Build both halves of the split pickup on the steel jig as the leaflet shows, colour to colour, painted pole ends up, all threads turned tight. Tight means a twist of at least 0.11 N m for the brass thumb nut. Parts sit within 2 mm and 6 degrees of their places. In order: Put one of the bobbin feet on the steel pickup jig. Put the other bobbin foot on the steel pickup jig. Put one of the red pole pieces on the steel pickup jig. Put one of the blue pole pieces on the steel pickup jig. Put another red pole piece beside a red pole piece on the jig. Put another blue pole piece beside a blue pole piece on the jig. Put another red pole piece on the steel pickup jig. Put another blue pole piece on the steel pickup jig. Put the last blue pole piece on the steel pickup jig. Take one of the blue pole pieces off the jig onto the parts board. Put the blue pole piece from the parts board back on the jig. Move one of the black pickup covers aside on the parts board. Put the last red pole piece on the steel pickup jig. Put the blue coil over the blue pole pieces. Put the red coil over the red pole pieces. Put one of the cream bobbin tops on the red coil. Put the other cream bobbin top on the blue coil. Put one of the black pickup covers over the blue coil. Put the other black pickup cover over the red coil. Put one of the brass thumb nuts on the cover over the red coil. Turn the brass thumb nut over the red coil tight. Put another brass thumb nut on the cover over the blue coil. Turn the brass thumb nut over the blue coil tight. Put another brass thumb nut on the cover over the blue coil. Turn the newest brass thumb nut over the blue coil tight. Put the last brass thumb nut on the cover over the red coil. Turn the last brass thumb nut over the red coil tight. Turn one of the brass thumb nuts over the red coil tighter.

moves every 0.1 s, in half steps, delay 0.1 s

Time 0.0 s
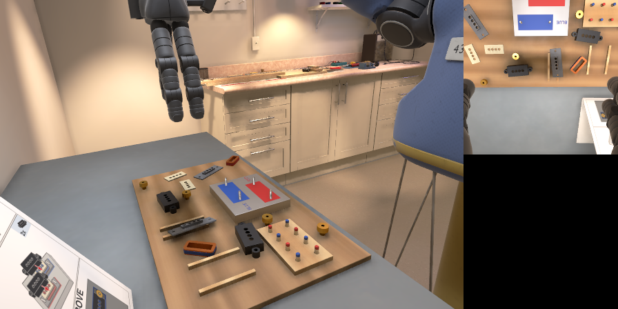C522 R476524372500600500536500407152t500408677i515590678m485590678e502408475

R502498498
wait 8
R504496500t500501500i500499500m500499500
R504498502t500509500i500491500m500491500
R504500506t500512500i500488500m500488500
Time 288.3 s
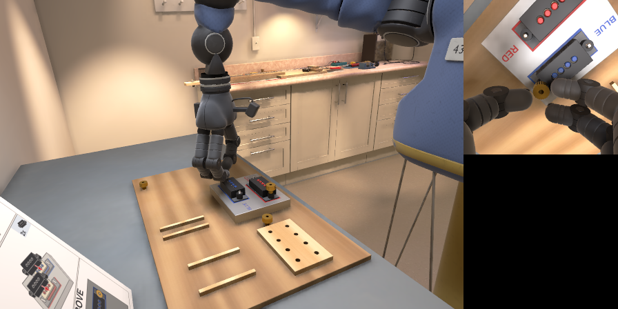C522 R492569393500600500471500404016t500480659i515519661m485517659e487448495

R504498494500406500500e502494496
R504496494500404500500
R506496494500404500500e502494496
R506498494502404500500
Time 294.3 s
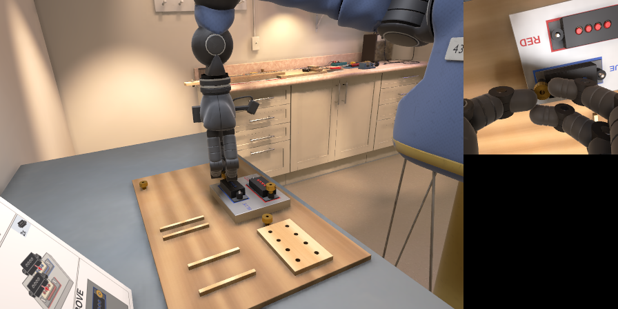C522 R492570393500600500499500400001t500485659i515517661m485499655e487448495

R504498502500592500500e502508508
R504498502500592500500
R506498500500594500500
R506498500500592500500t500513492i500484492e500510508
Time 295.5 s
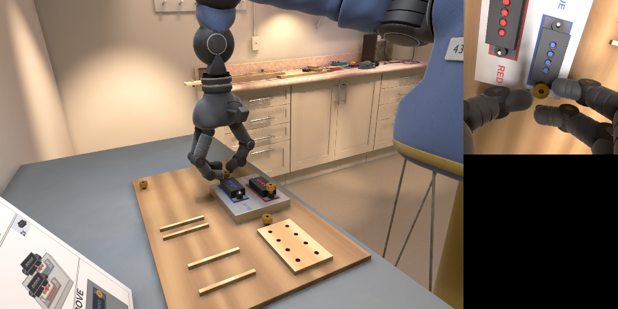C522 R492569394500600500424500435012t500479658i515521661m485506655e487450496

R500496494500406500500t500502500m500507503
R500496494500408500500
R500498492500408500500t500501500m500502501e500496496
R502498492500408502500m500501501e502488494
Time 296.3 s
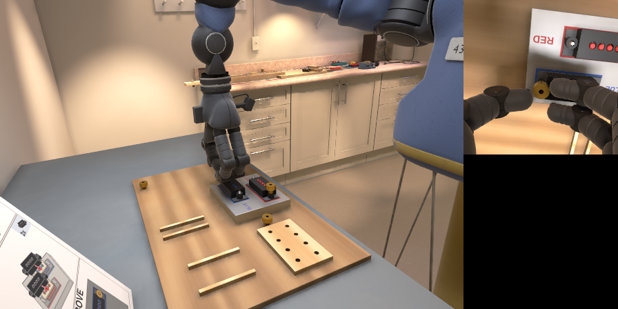C522 R492569392500600500555500416016t500480659i515519660m485518660e487446492

R506496496500404500500
R508496496500404500500
R508498496500404500500e502494500
R508498498500404500500e504490500
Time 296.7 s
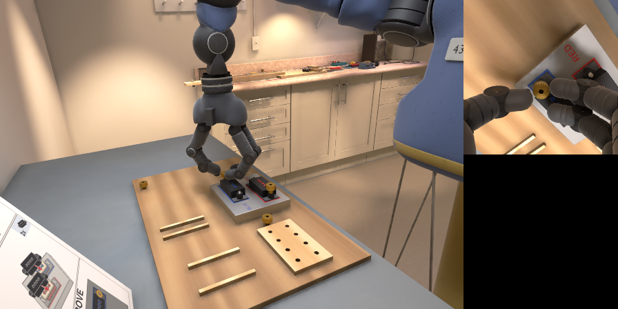C522 R493569391500600500597500475016t500480659i515519660m485518660e487445491

R508496500500404500500e504494502
R508498502500404500500e504496506
R506498502500406502500
R506496502500408502500
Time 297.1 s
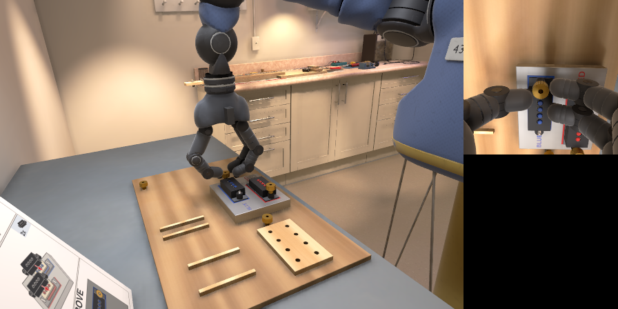C522 R494569391500600500584500555016t500480659i515519660m485518660e488442491

R506496502500408500500e504498506
R506498504500408500500
R504498504500408500500e506496506
R504498504502408500500
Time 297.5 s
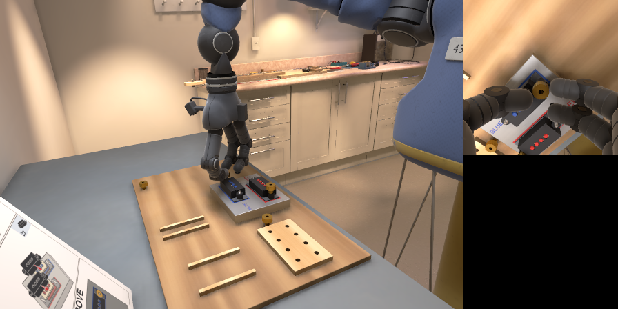C522 R495569392500600500536500593016t500480659i515519660m485518660e489441491

R502496504502406500500
R502498504500408500500e504498510
R500498504500408500500
R500496504500406500500e506496508
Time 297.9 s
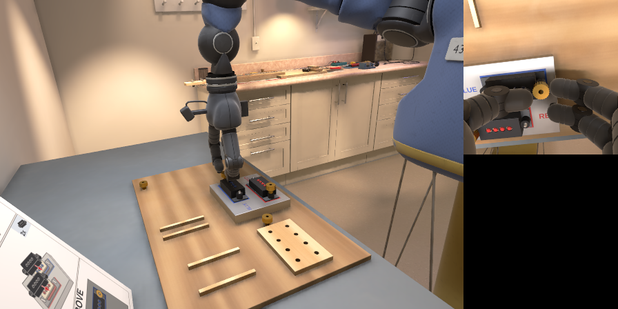C522 R495569393500600500467500594016t500480659i515519660m485518660e490439492

R500496502500408500500
R498496502500408500500e504498506
R498500502500408500500
R498500500500408500500t500501500i500499500m500499500e502498502
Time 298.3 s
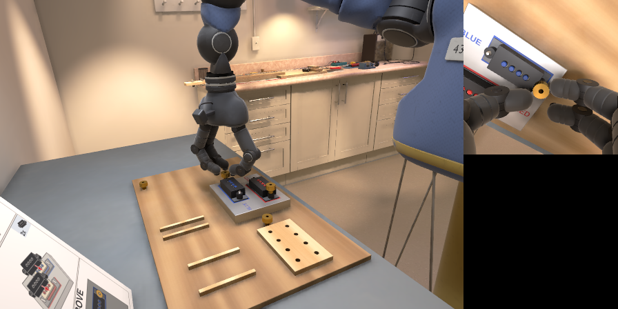C522 R494569394500600500413500549016t500480659i515519660m485518660e491438492

R498500500500432500500t500505500i500494500m500495500
R500500498500470502500t500505500
Rt500501500i500494500m500495500
Rt500499500i500499499m500495500
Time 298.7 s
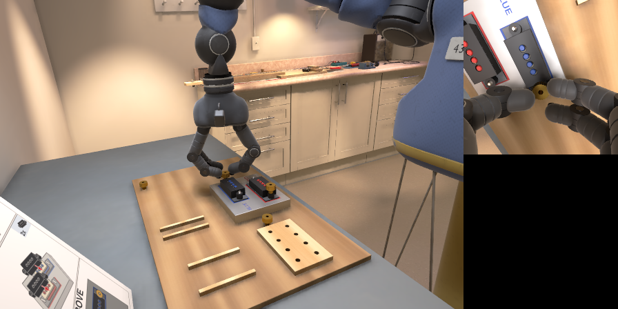C522 R493570394500600500400500502010t500483659i515516661m485515660e491437492

R502500500m500495500
Rm500495500
Rt500503499i500496499m500499499
R504498498500526500500t500508496i500492497m500496497
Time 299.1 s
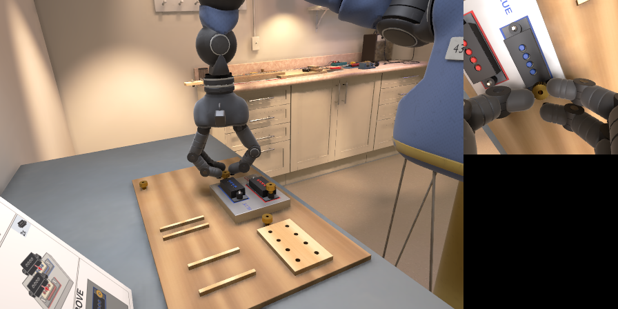C522 R493570394500600500400500502008t500481659i515515660m485509660e491437492

R506498498500564500500t500513492i500488494m500492494e498510504
R508498498500584500500t500514492i500487493m500492495
R508498496500590500500t500515492i500485493m500493497e498510502
R506498496500592500500e498508502
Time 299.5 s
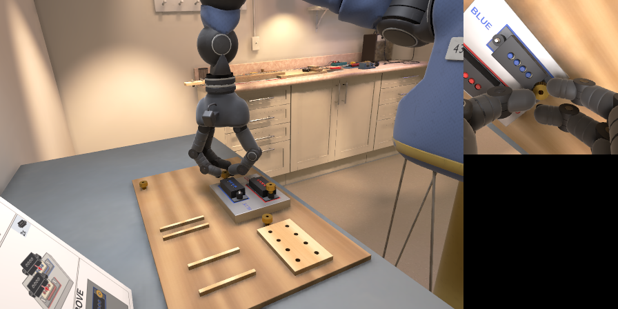C522 R494570394500600500413500549003t500483659i515516661m485502655e490438492

R506500496500592500500i500484492
R504500496500592500500t500514491e496512504
R504500496500592500500
R504500494500592500500e494514504
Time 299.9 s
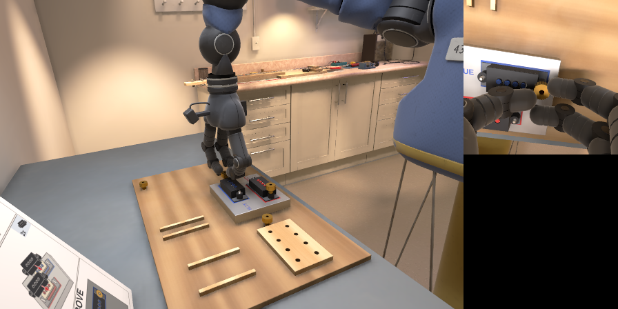C522 R495570393500600500465500594001t500484659i515516661m485499654e489440491

R502500494498594500500e498508504
R502500496498592500500
R502500496500592500500
R500500496500592500500e496512502
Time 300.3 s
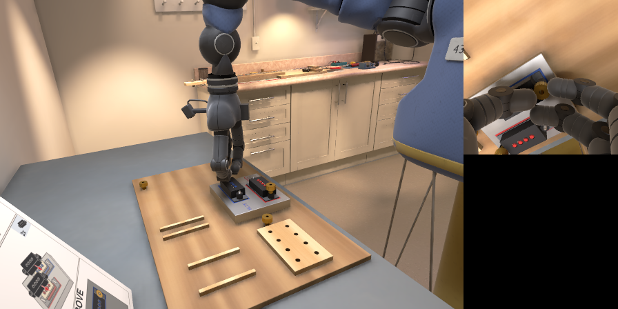C522 R495570392500600500527500596001t500484659i515516661m485499654e489441491

R500500496500592500500
R500500496498594500500
R498500496498594500500e498514508
R498500498500596500500
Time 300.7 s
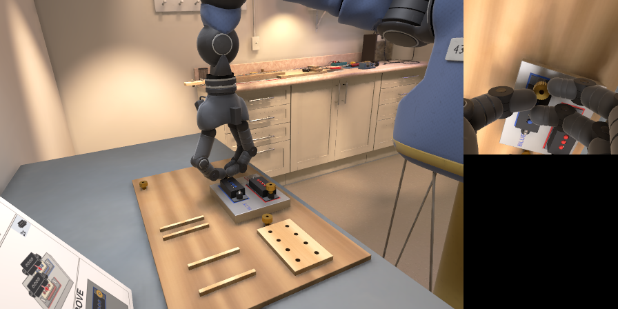C522 R494570391500600500588500548001t500484659i515516661m485499654e488443491

R498500498500598500500e498512506
R498500500500596500500
R498500500500596500500e498514510
R500500500500596500500
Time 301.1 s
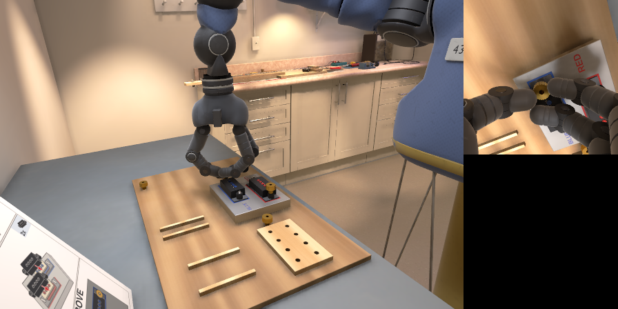C522 R493570391500600500599500485001t500484659i515516661m485499654e487444491

R500500502500596502500e499510512
R500500502500588502500
R502500500500556500500
hold
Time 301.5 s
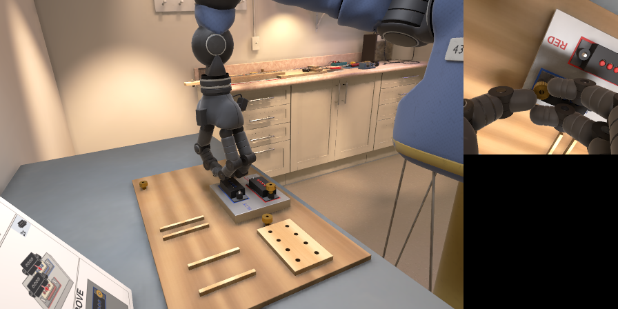C522 R492570392500600500561500421001t500484659i515516661m485499654e487447492

hold
R504500498500500502500
R502498498500500500500
hold
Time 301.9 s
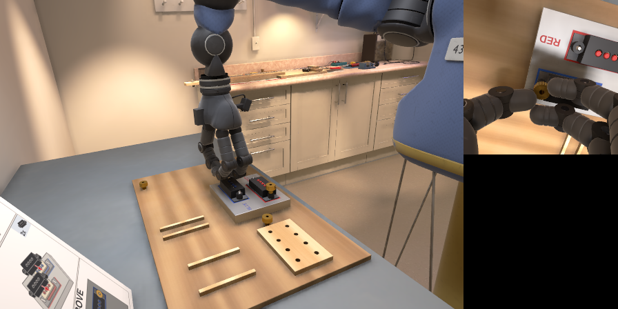C522 R492570392500600500558500419001t500484659i515516661m485499654e487447493

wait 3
Rt500513492i500485492
Rt500506497i500493497
Rt500499500i500500501m500501500
Rt500498500i500502500m500502500
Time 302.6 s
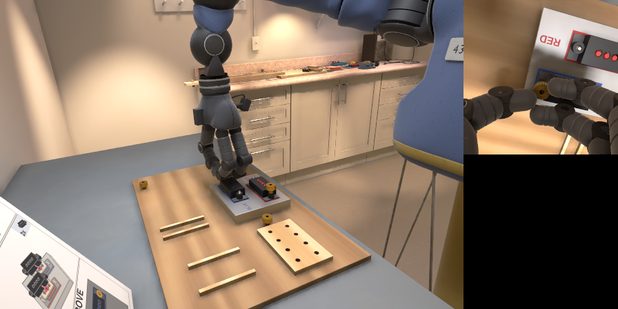C522 R492570392501600500558499419001t500484659i515516662m485499654e487447493

Rt500497500i500504500m500504500
Rt500496500i500505500m500505501
Rt500494500i500506499m500513503
Rt500497500i500501499m500514504
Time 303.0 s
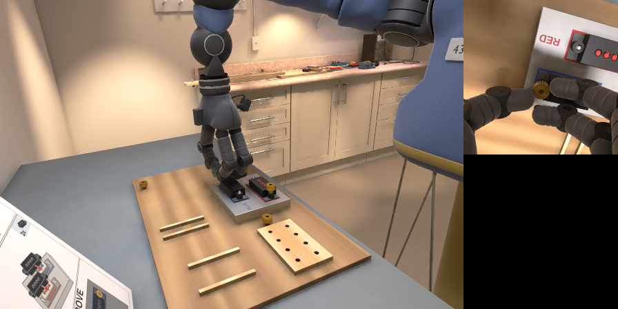C522 R492570392501600500558500419008t500481659i515519662m485503655e487447493

Rt500500499i500498499m500512504
hold
Rm500504502
R504494500t500501500m500502501
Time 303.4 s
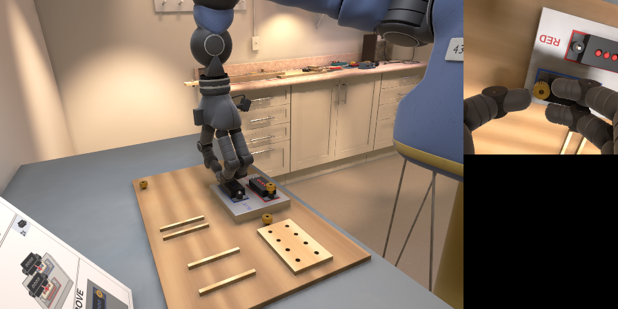C522 R492570392501600500558500419017t500479658i515520661m485517659e487447493

R504488500500500502500
R502484498
R502480498
R496480500500492500500
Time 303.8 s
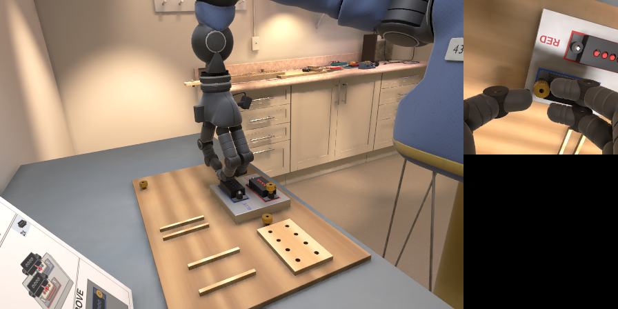C522 R492568392500600500558500419017t500479658i515519661m485518660e488446493

R486482503500478500500
R474488507502462500500
R462490508502450500500e506496510
R452492510500438500500e507496512
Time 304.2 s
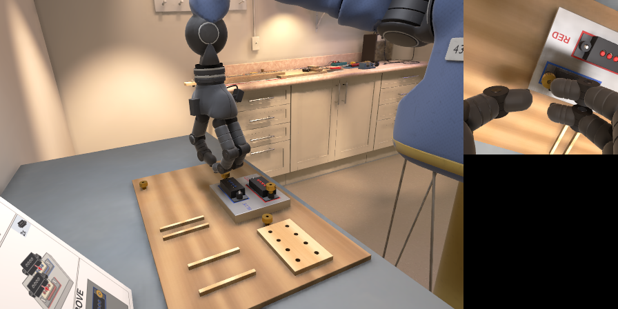C522 R488565393500600500571500429017t500480658i515519661m485518660e489445495

R445494512500428502500e507498514
R443496511500424502500e504502508
R443496511500422502500e504500506
R441498511500422502500e502500504
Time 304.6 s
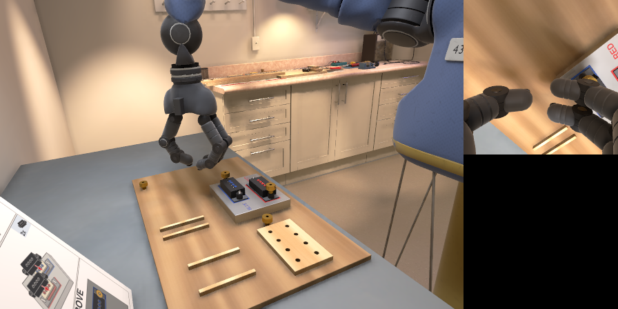C522 R476564395500600500597500474017t500480658i515519661m485518660e490444497

R441502513502422502500e500500502
R441504513502422502500e498502498
R443504513500424502500e500500498
R445506512500426502500e498500496
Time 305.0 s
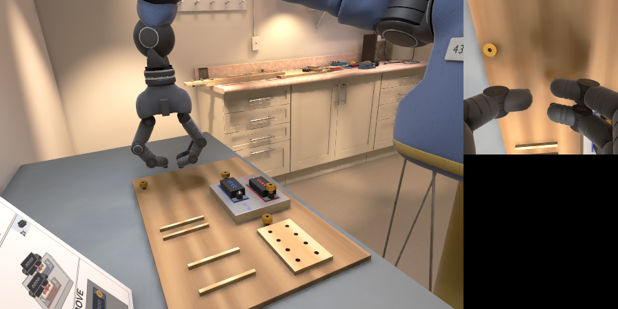C522 R462565398500600500594500534017t500480658i515519661m485518660e490443496

R445510512500426502500e494504490
R449514512500432502500e494504490
R459518510500444502500
R472518507500460502500
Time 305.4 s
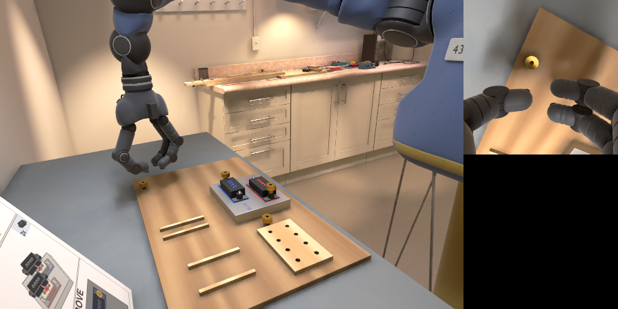C522 R450568401501600500562500578017t500480658i515519661m485518660e490442494

R482522503500474502500e490524500
R492518502500486502500e488534503
R498510500e490534506
R502504500e494522504
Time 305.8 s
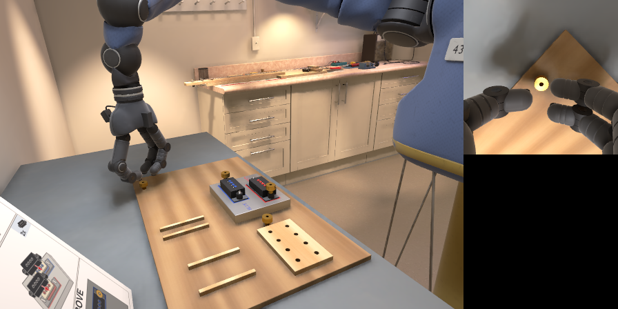C522 R445573402500600500543500590017t500480658i515519661m485518660e488446494

R504500498500500502500e498512504
hold
hold
hold
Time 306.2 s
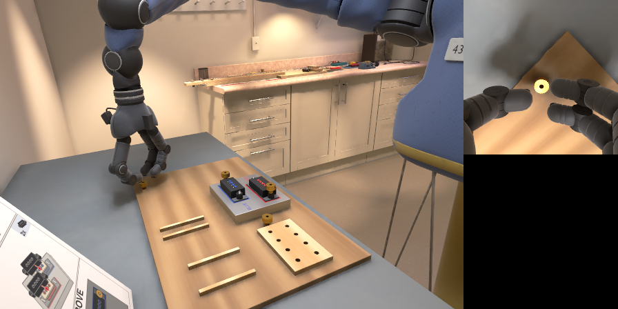C522 R445574402500600500543500590017t500480658i515519661m485518660e488448495

R502500500
R502504500
R502508500
R502508498
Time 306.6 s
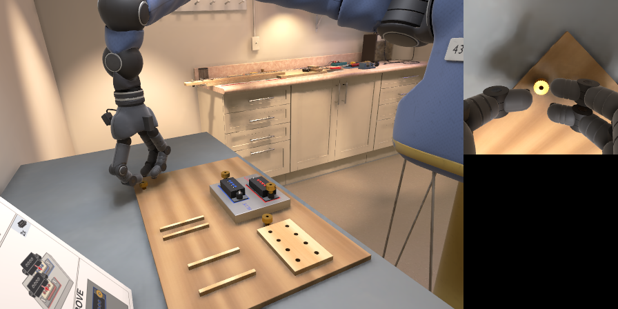C522 R445575403499600500543500590017t500480658i515519661m485518660e487449495

R502508498
R502508498
R504508500
R504504500
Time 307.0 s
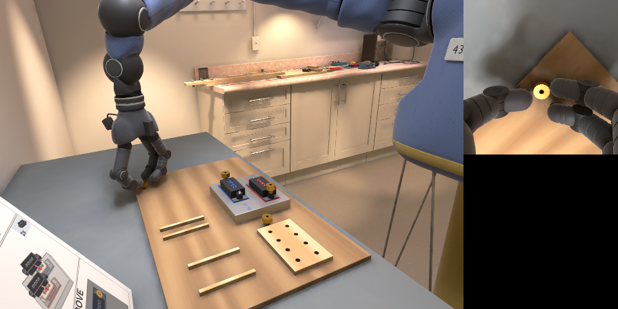C522 R445578402500600500543500590017t500480658i515519661m485518660e487450494

R502500498
R502498498t500501500i500499499m500499500
Rt500505500i500494499m500495500
Ri500495500
Rt500504500i500495500m500495500
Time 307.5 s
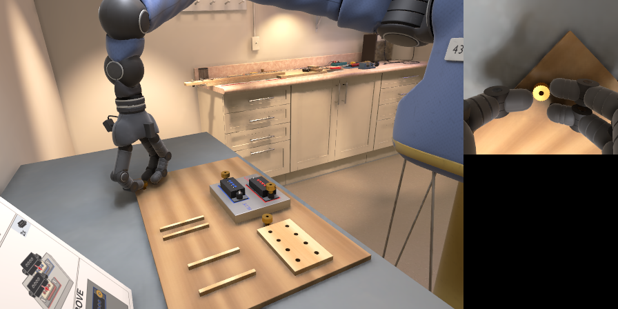C522 R445578403500600500543500590014t500481658i515518660m485517660e487451494

Rt500498500i500501500m500495500
Ri500500499m500495500
Rm500495500
Rt500501500i500499500m500500499
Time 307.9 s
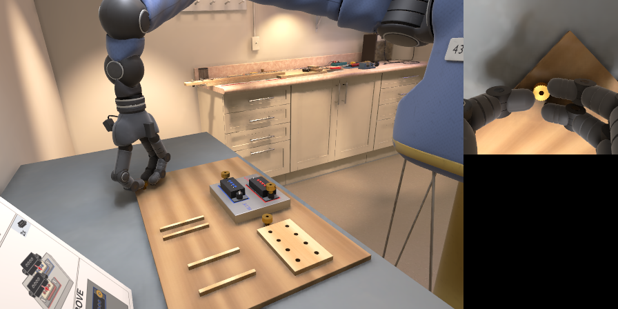C522 R445578403499600500543500590010t500482659i515516660m485511660e487451494

Rt500504499i500497499m500500499
Rm500500499
hold
hold
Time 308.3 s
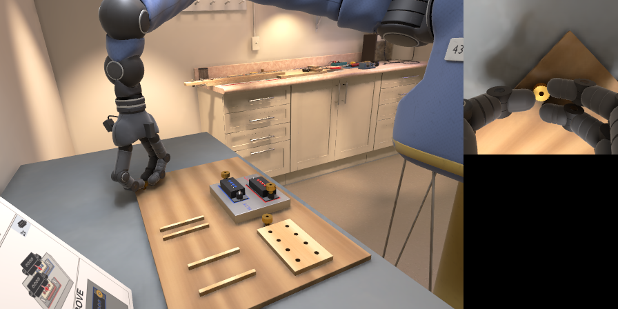C522 R445578403499600500543500590007t500483658i515516660m485509659e487451494

R502490498i500497499
R504482498500498500500
R512472495500490500500i500496499m500499500
R525464489500480500500i500496498
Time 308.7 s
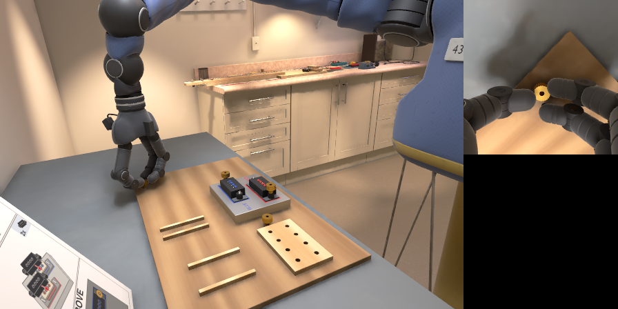C522 R445577402500600500543500591007t500483659i515516660m485509659e487450495

R545462480502462500500t500503499
R563466473502442500500i500495498m500499500e507470488
R576472465500430500500e507468486
R584480464500424498500t500504498e505474484
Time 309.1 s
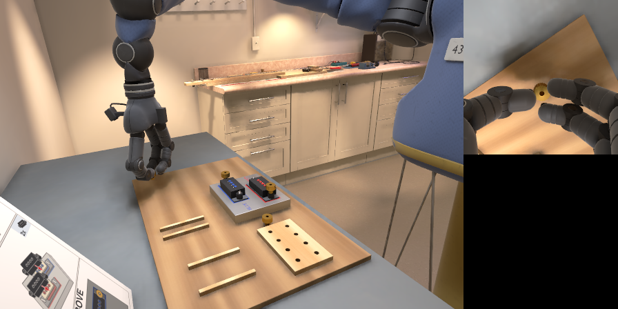C522 R454570399499600500515500599006t500483659i515516661m485508659e489444494

R586484462502420498500i500494497m500499499e501476480
R586488462502420498500e497482474
R586490460500420498500i500493496m500498499e497480472
R588494460500420498500t500505498e497480470
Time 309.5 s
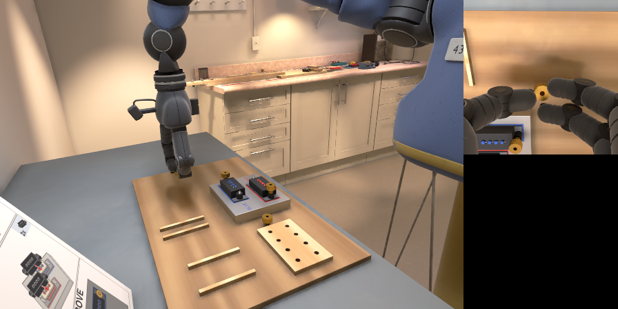C522 R472566391499600501456499590006t500484659i515516661m485507658e489438489

R586496462500422498500e496484466
R582498464500424498500e496486464
R571498469500434498500
R559500473500446498500
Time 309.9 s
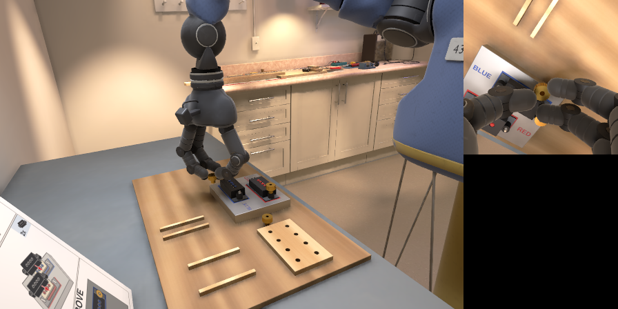C522 R490566383499600500413499549005t500484659i515516661m485506658e489432479

R545502480500460498500
R533506485500472498500
R516506493500486500500
R506506496
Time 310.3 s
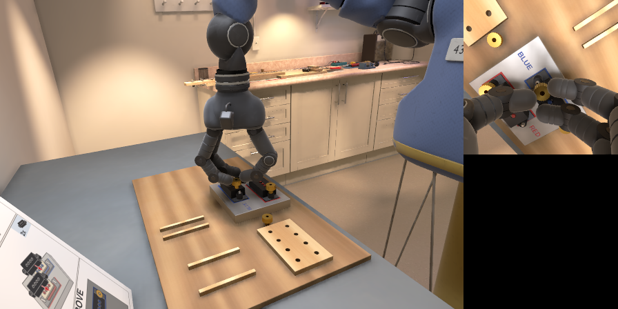C522 R501567378500600501402499518005t500484659i515516661m485506658e488431473

hold
hold
hold
R502498500498490500500
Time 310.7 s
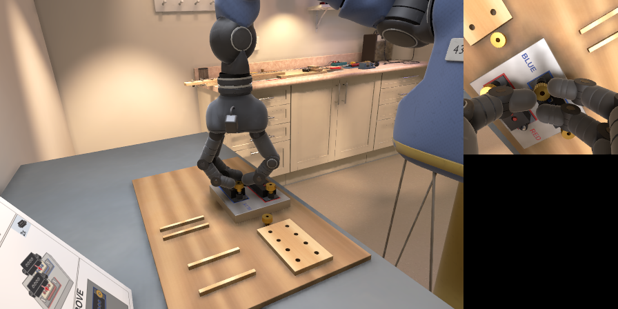C522 R501568378499600501401499516005t500484659i515516661m485506658e487432472

R502498500500478500500e502500506
R502498500500474500500
R502498498500474500500
R500498498500474500500
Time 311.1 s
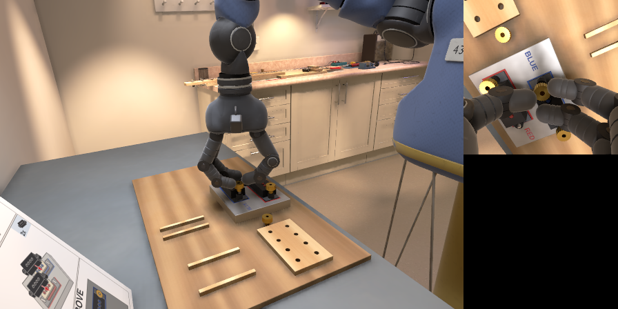C522 R501568378500600500400500503005t500484659i515516661m485506658e487431473

R500498500500476500500
R502500500500486500500
hold
R502500498
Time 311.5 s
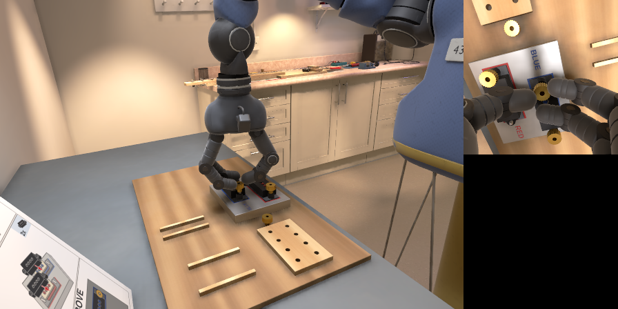C522 R501568378500600500401500487005t500484659i515516661m485506658e487432473

R502500500
hold
hold
R504500498500540500500e498502498
R506502498500580500500
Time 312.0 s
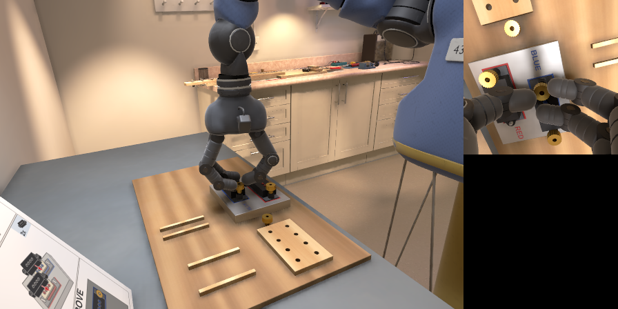C522 R501569378500600500401500487005t500484659i515516661m485506658e487432473

R506502496500594500500
R506500496500594500500e494514502
R504500496500594500500
R504500494500596500500e496512500
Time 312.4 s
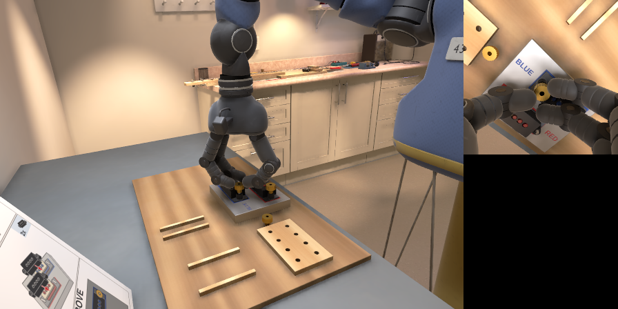C522 R502569378500600500413500550005t500484659i515516660m485506658e486433473

R504500494500596500500
R502500494500594500500
R502500494500594500500e494514502
R500500494500594500500
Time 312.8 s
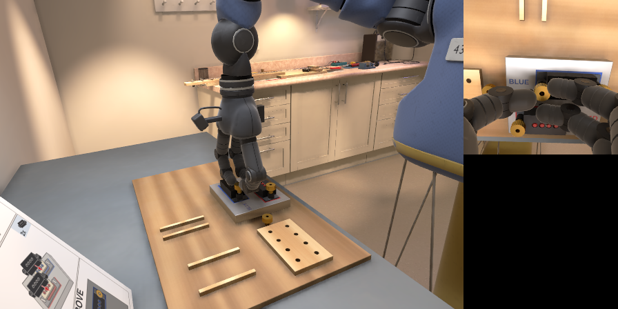C522 R502569377500600500468500595005t500484659i515516660m485506658e485436472

R500500494500594500500e494514504
R498500494500594502500
R498500494500594502500e494512506
R498500496498594500500
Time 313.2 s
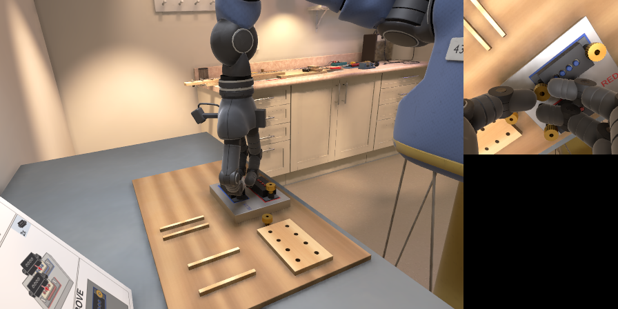C522 R502569376500600500538500592005t500484659i515516660m485506658e484437472

R498500496498594500500e496516510
R496500496500596500500
R496500496500594500500e496512506
R498500498498594500500
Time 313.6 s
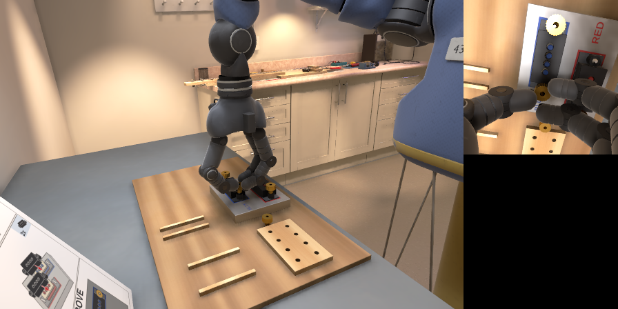C522 R501569375500600500590500544004t500484659i515517660m485506658e483440472

R498500500500594502500e495514512
R498500500500596500500
R498500500500594500500e498514510
R498500502498594500500
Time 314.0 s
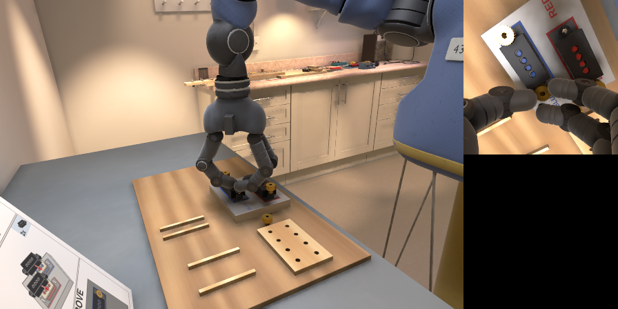C522 R500569375500600500596500473004t500484659i515517660m485506658e483442473

R498500502500594502500e495516512
R500500502500594502500e498510508
R500500502500594500500
R500498502500594500500e497514512
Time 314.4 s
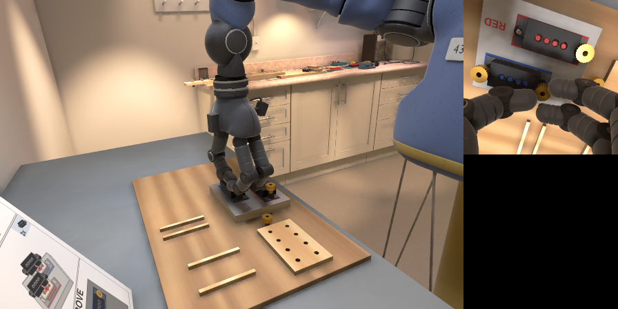C522 R499569376500600500555500416004t500484659i515517660m485506658e483444475

R502498502500594500500
R502500502500594502500e497512512
R502500502500596502500
R504500502500594500500e497512512
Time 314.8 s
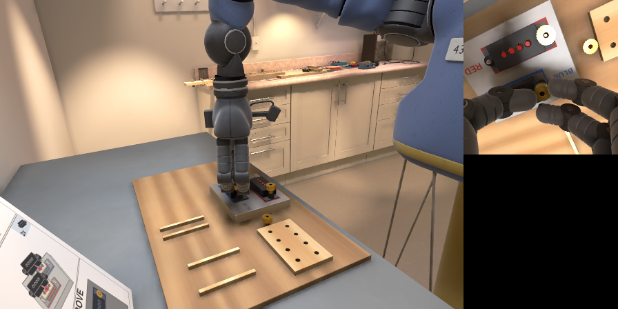C522 R499569377500600500486500401005t500484659i515516660m485506658e482446476

R504500502498594500500
R504500502500592502500t500503498e498512510
R504498500500562502500t500501499i500497499
R502498498500524500500t500499500i500501500
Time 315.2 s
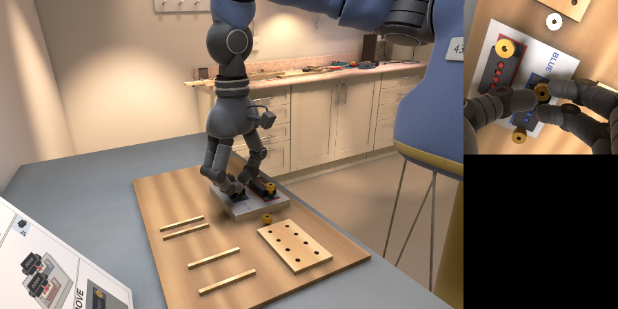C522 R500569378500600500421500439005t500484659i515516660m485506658e482448477

R502496500t500498500i500502500m500502500
R502494500500498500500t500497500i500504500m500504500
R502496498500468500500t500496500i500505500m500505500
R500500496500430500500t500498500i500502500m500509501e502496500
